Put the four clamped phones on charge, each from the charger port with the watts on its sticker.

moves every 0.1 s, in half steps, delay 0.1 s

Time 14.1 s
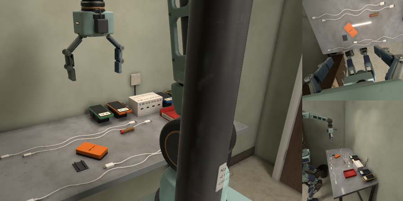C521 R463550430500600499577500564138e515467362

hold
B500499500
B501495500
B502490500
B503485500
B504481500
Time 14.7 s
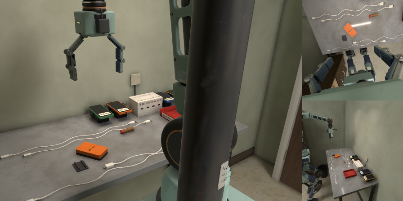C521 R464550432500600499577500564138e517467363

B505477500
B506473500
B506470500
B507467500
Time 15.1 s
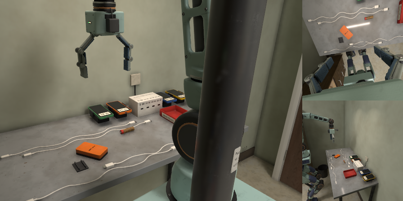C521 R471550441500600499577500564138e525467374

B507465500
B508463500
B508463500
B508462500
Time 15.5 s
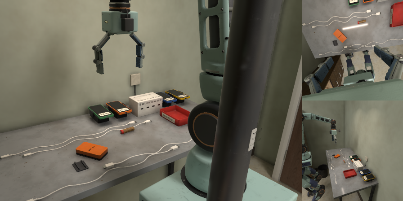C521 R480550452500600499577500564138e532467383

B507464500
B507464500
B507466500
B507468500
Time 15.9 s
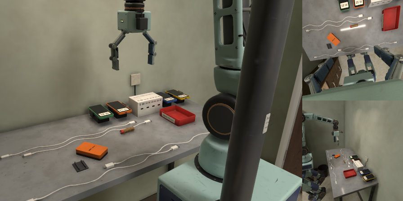C521 R490550464500600499577500564138e542467396

B506471500
B506475500
B505479500
B504482500
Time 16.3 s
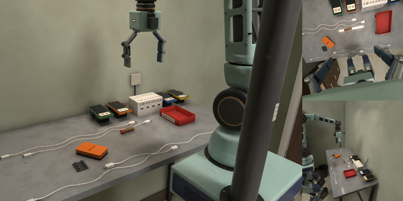C521 R499550476500600499577500564138e551467408

B502486500
B501492500
hold
hold
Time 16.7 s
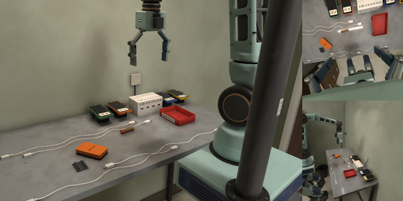C521 R502550480500600499577500564138e554467412

hold
hold
R500508506500506500500
R500518511500514500460
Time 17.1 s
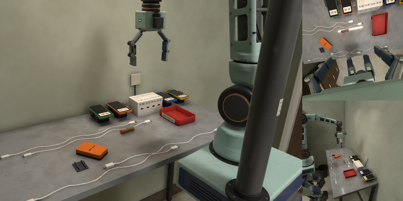C521 R502550480500600499577500564138e554467411

R499532520500526500460
R499544528500534500460
R499550531500538500460
R500550533500540500460
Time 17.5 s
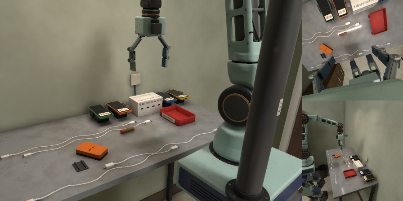C521 R502556484500600499587500550122e551468415

R499548531501538501460
R499546531501536501460
R499548531501538501460
R497550532500540500468
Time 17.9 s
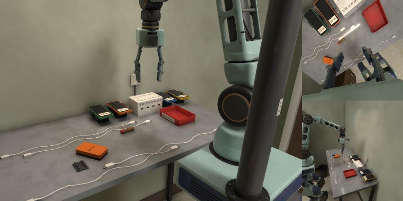C521 R501567490500600499597500523064e546470421

R499550531500540500500
R499548531503538500500
R499548531503538500500
R498548530500538500500
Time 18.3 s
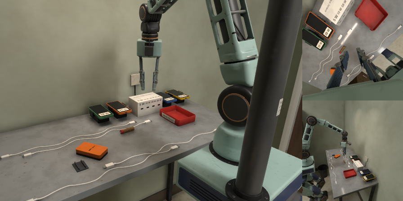C521 R501578497500600499600500493032e539473427

R499548531500538500500
R500548530501538501500
R499550531501538501500
R499548528501538501500
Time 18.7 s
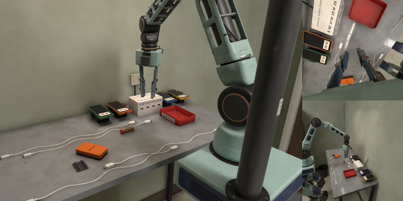C521 R501588504500600499594500465032e533478434

R499552525501538499500
R499552523501538499500
R498552521501538501500
R498554518501538501500
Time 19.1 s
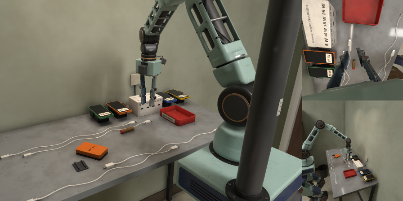C521 R501599510501600499580499440032e527483440

R500548514500534500500
R500540511500528500500
R501528507501520501500
R501518504503512500500
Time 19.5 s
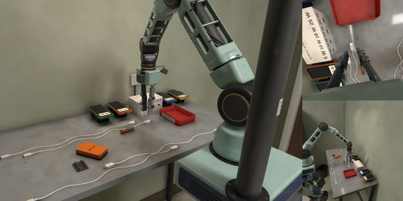C521 R500610513500600499562499421032e522489445

hold
R500502500
hold
hold
hold
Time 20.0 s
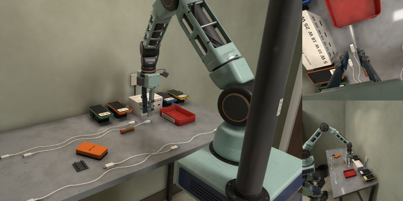C521 R501612514500600500557500418032e521490446

R499518499499500501494
R497534497
R499542499
R499540499
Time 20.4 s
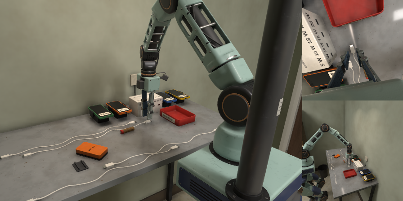C521 R500617513500600500557500418026e520492447

R500530500
R500518500
R500508500
hold
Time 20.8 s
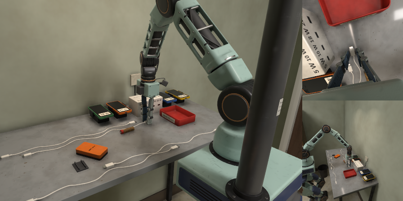C521 R500623513500600500557500418026e518495450

hold
R499502499500500500474
hold
hold
hold
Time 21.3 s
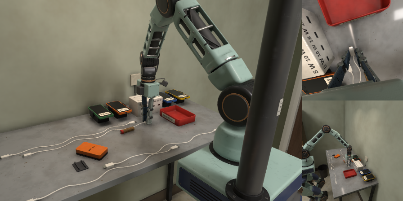C521 R500623513500600500557500418016e518495450

hold
hold
hold
hold
R501488501500498500500
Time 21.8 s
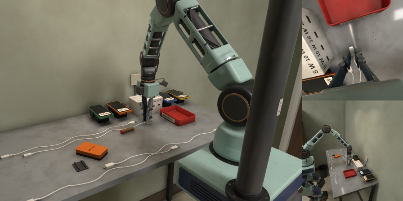C521 R500623513500600500557500418015e518495450

R503478503500492500500
R504474504500480500500
R504474504500470500500
R504476502500466500500
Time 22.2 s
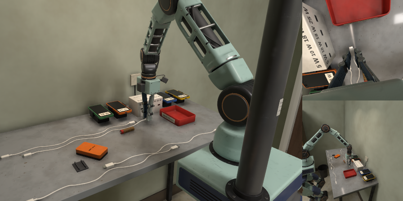C521 R501618514500600500566500425015e520493449

R504476502500464500500
R504476502500462500500
R506476503500462500500
R507478504500464500500
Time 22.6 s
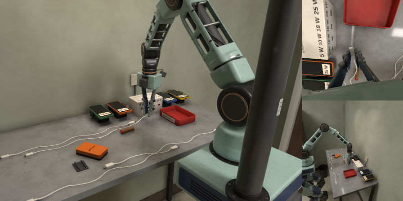C521 R502613514500600500586500448015e525489448

R505478506500464500500
R508478506499462499500
R508478506499462499500
R512480508500464500500
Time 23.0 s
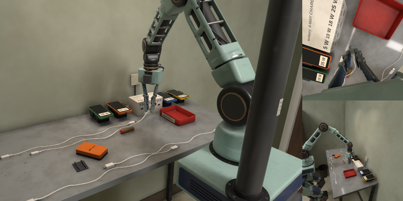C521 R503608515500600499596500471015e528488449

R512482508500464500500
R517486509500462500500
R517490512500462500500
R518498516500464500500
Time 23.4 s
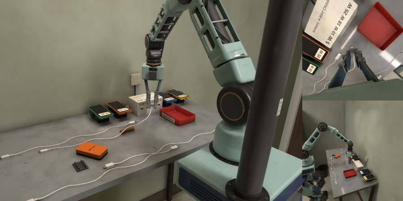C521 R506605517500600499600500499015e532486449

R515504516500464500500
R511510517500464500500
R505514517500462500500
R500518514500464500500
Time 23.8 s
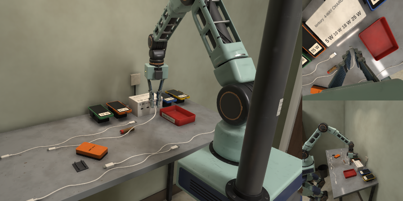C521 R509606521500600499596500526015e535487452

R497518514501466501500
R495516513503470500500
R497514508500474500500
R496512507500480500500
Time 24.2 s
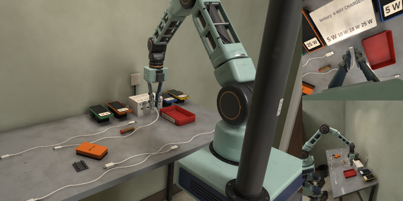C521 R508610524500600500587500549015e536490456

R496510507500484500500
R494512505
R496512504
R497508503
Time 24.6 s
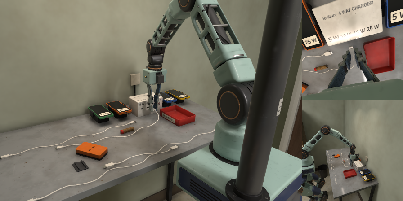C521 R507612525500600499582500557015e535492459

hold
hold
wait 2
R497500508
R492502515500498500500
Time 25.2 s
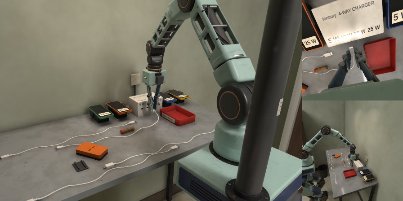C521 R507613525500600500582500557015e535493460

R489504518
R490502515
R492498512
R493500510
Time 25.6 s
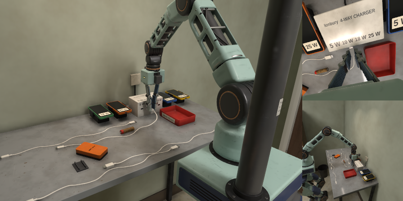C521 R505613529500600499582500558015e534496461

R493500510
R491498511
R491500514
R488500517
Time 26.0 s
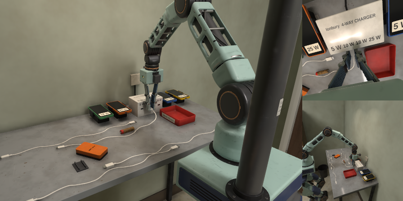C521 R504613530500600499582500558015e533497463

R488500519
R487500521
R488500517
R490500515506500503500
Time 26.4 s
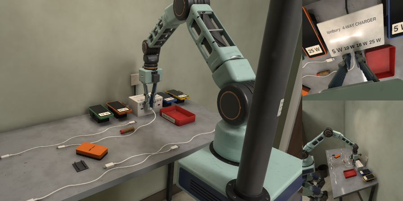C521 R503613531501600497582501558015e532499464

R496500507
R500500500
R501500499
hold
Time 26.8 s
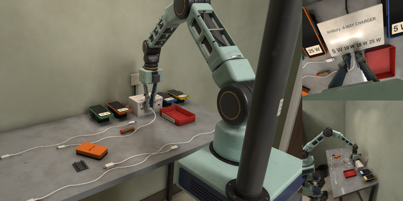C521 R503613531500600500582500558015e533498463

hold
R501498499500500500510
R501498499500500500508
R501500499
